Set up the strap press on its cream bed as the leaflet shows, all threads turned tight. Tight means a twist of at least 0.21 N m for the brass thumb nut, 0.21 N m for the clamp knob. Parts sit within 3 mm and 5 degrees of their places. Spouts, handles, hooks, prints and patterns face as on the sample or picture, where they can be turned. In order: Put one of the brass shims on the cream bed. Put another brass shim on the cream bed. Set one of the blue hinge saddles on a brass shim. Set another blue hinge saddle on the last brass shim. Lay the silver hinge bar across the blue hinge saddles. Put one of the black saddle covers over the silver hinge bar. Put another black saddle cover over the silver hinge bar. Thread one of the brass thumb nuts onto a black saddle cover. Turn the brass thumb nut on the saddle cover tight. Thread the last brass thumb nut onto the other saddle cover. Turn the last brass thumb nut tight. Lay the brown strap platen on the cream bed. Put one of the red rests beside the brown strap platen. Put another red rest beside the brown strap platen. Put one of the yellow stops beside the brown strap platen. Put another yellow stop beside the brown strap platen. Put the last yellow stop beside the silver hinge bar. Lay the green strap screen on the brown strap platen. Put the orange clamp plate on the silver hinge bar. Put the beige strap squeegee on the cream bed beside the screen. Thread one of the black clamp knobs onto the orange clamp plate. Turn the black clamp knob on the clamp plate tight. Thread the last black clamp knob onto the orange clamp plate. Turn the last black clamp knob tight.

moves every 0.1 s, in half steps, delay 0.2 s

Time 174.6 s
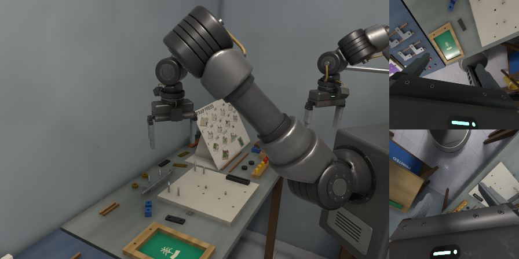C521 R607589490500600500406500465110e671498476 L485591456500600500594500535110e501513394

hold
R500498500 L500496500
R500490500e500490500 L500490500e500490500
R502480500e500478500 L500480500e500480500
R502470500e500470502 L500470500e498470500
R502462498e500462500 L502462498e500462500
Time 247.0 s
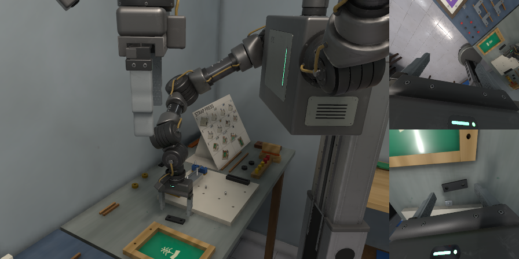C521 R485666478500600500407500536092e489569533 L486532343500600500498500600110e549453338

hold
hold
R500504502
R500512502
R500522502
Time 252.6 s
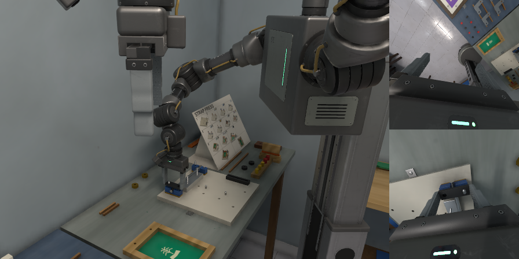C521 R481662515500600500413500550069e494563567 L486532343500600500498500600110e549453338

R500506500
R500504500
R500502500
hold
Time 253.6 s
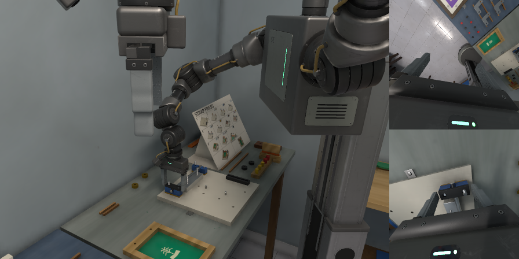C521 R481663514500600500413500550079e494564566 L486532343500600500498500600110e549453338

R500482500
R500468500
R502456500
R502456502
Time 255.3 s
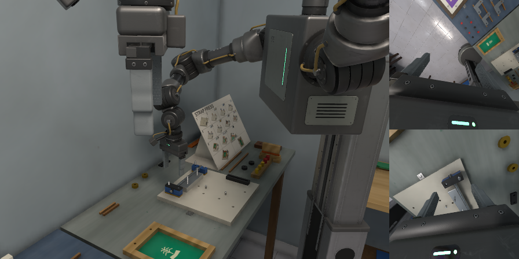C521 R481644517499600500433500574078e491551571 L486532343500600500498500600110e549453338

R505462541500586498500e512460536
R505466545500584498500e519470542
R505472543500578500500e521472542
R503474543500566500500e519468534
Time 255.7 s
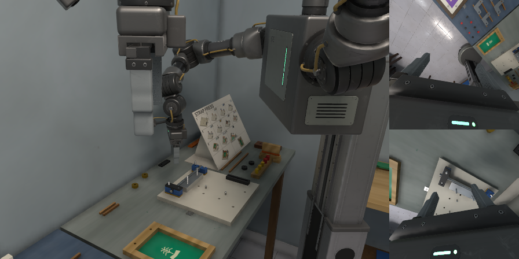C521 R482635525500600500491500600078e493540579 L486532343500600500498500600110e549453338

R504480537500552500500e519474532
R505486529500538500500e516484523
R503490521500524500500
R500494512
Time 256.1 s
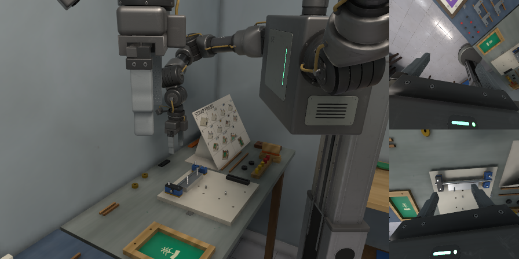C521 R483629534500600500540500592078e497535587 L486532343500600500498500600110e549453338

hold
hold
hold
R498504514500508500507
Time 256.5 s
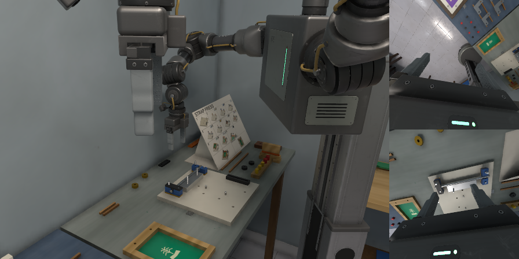C521 R483628537500600500550500587078e499533590 L486532343500600500498500600110e549453338

R495514532500520500500
R491534555500542500500
R486552573500562500500
R485562581500578500500
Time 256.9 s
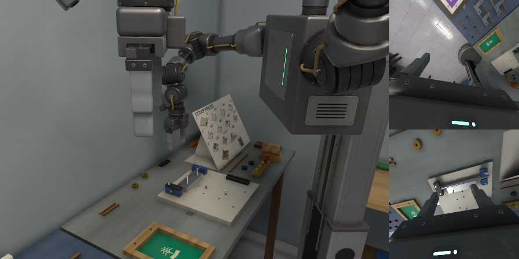C521 R483629540500600500556500583084e501534592 L486532342500600500498500600110e549453338

R484568585500588500500
R485568581500590500500
R485566577500590500500e528530515
R485568577502590500500e521530508
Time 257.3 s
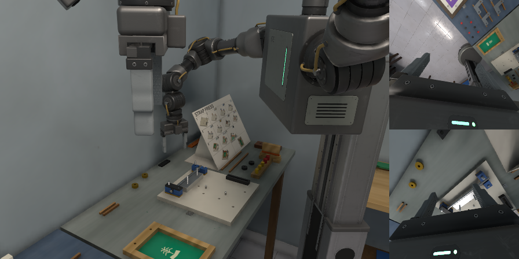C521 R479642557500600500591500541085e509541599 L486532343500600500498500600110e549453338

R485568577502584502500e520536503
R486560571500570502500e512534498
R490550559500552500500
R494534537500530500500
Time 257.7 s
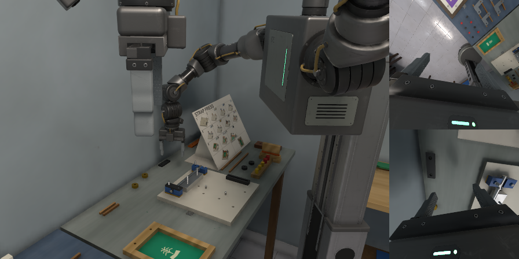C521 R476657574500600500597500475085e514548600 L486532343500600500498500600110e549453338

R496522522502516502500
R496508510502508502500
hold
hold
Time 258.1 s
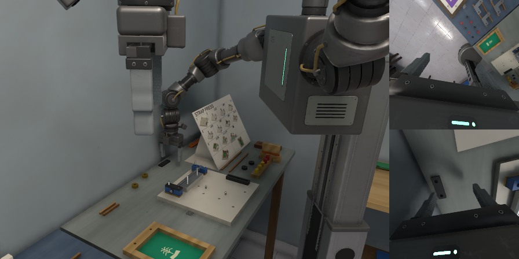C521 R474666583500600500586500449085e515553599 L486532343500600500498500600110e549453338

hold
R495504503
R491510505
R487518506
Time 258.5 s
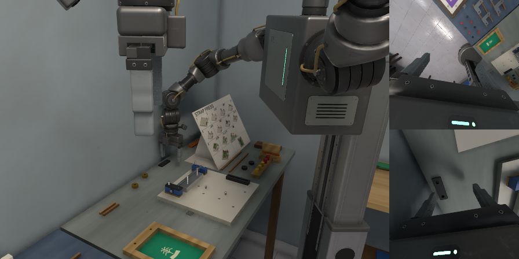C521 R474666584500600500585500448085e516554599 L486532343500600500498500600110e549453338

R485526506
R489528502
R496526501
R500520502
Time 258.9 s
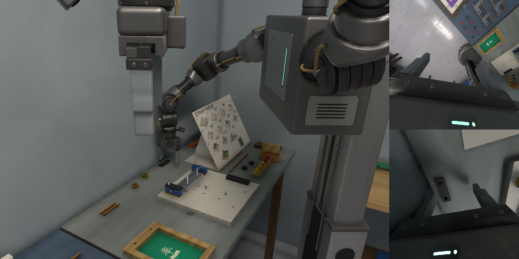C521 R471671585500600500585500448085e513556596 L486532343500600500498500600110e549453338

R500512502
R500506500
hold
hold
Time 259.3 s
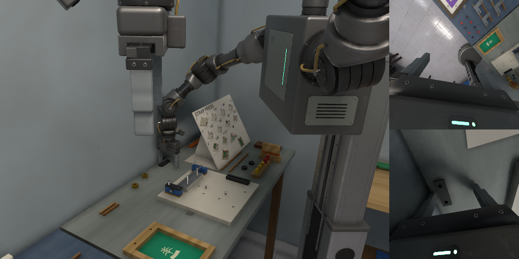C521 R470674585500600500585500448085e512560593 L486532343500600500498500600110e549453338

R500500500500500500460
R500500500500500500460
R500500500500500500460
R500498500500500500460
R500498500500500500460
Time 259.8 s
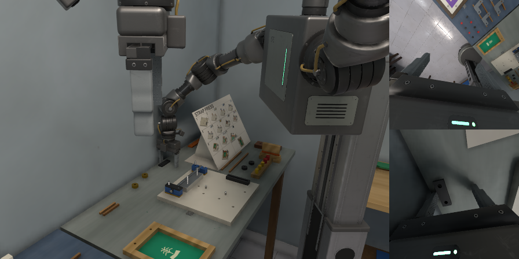C521 R471675585500600500585500448073e512560593 L486532343500600500498500600110e549453338

R500500500500500500460
R500500500500500500463
hold
hold
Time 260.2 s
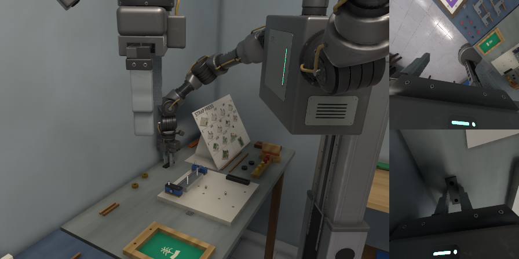C521 R470674585500600500585500448023e512560593 L486532343500600500498500600110e549453338

hold
R500492500500498500500
R502480498500494500500
R509466493500484500500
R518454489500470500500
R538440476500450498500
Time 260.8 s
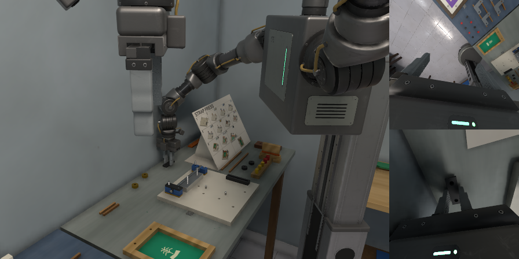C521 R471672585500600500587500450023e513558594 L486532343500600500498500600110e549453338

R553434464498432498500
R562438458498420500500
R566448454500416500500e522458528
R569458453500416500500e515468519
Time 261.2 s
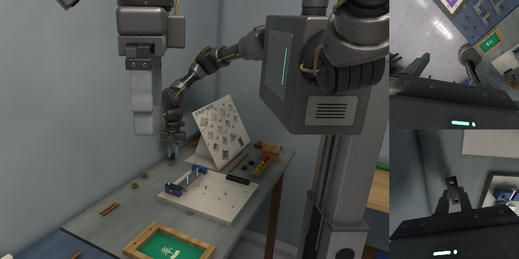C521 R478660580500600500599500484023e517549602 L486532343500600500498500600110e549453338

R571466451500414498500e514478514
R573476449498418498500e513490510
R574488447498424498500e505498505
R562510458500438500500
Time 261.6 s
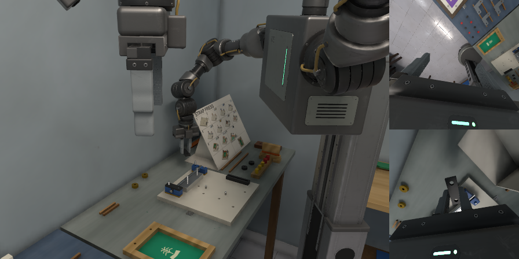C521 R493650570500600501589500546023e522542608 L486532343500600500498500600110e549453338

R543528471500454500500
R525534484500470500500
R509528493500484500500
R502514498500492500500
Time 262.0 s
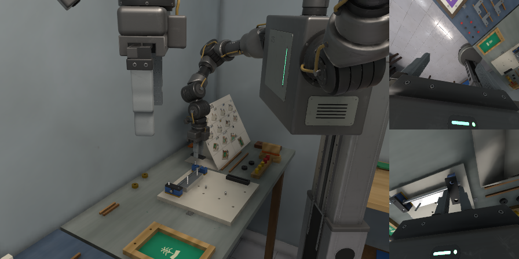C521 R507652561500600500557500582023e522544607 L486532343500600500498500600110e549453338

R500504500
hold
hold
hold
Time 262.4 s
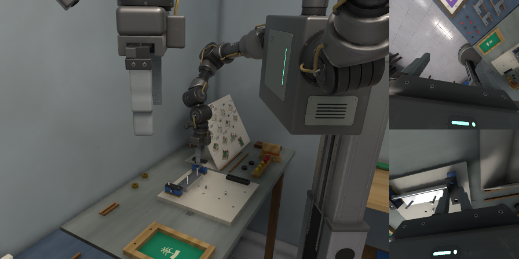C521 R508656560500600500550500587023e522546606 L486532343500600500498500600110e549453338

R500504500
R500508500
R500506500
R500504500
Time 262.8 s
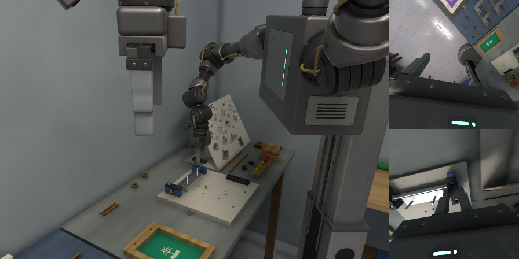C521 R508656560500600501550500587023e522547606 L486532343500600500498500600110e549453338

R500504500
R500504500
R500506500
R500510500
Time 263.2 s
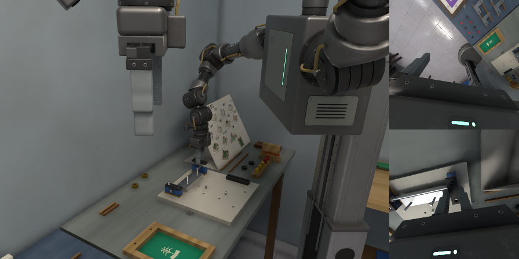C521 R508657560500600500550500587023e521547606 L486532343500600500498500600110e549453338

R500510500
R500510500
R502508500
R502504500
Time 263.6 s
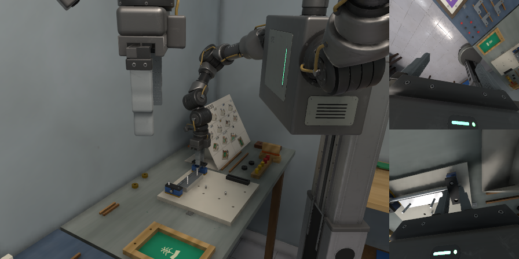C521 R508659560500600501550500587023e521549605 L486532343500600500498500600110e549453338

R500504500
R500504500
R500504500
R500504500
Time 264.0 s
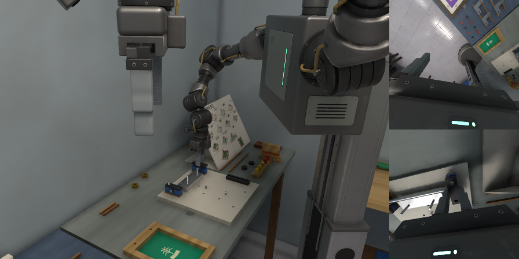C521 R508661560500600500550500587023e521549605 L486532343500600500498500600110e549453338

R500506500
R500508500
hold
hold
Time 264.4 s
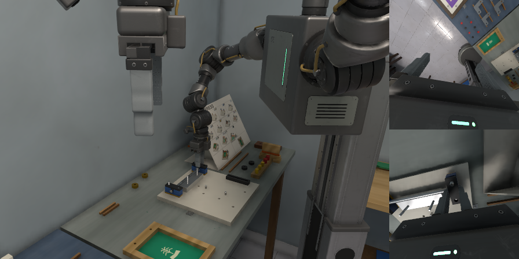C521 R508662560500600501550500587023e521550605 L486532343500600500498500600110e549453338

R500500500
hold
R500500500498500500510
R500500500498500500509
hold
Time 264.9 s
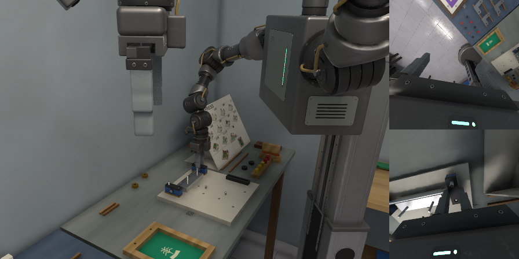C521 R508662560500600500550500587023e521551604 L486532343500600500498500600110e549453338

hold
R500496500
R498484500502498500500
R490470496500492500500
R462464482500476500500
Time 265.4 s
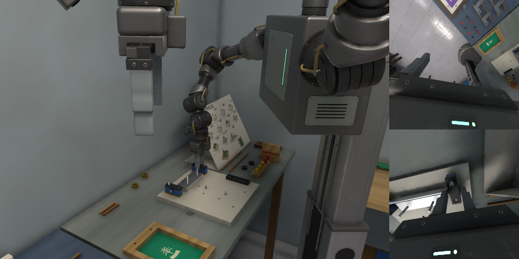C521 R508662560500600500550500587032e521550605 L486532343500600500498500600110e549453338

R428466468500458500500e443478466
R404478458500440500500e424482447
R390490451500428500540
R389498449500420498540
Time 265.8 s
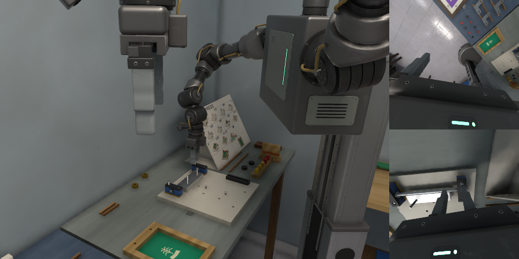C521 R500655556500600500533500594032e515546602 L486531343500600500498500600110e549453338

R388502451500418500540
R390508453500416502527
R390514451500416502500
R394518452502422500500e437502392
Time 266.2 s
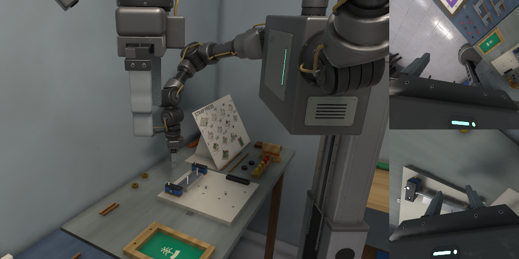C521 R476654545501600500476501597062e499545586 L486532343500600500498500600110e549453338

R400522455502432500500
R415524464500446502500
R436528473500462502500
R462524486500476502500
